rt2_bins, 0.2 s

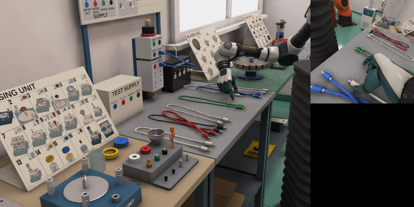R 352 -316 21, -38 16 -91, 39 92 0, 52, tips 16 1 124, 15 91 125, 7 44 74, -10 40 66, -21 39 60. Base. Camera 659 1238 548, 5 -94 -34, -100 -4 -4

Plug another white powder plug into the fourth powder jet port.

0 126 126 126 128 128 128 121 128 128 128 128 128 128 128 128 128 128 128 128 128 128 128 128 128 128
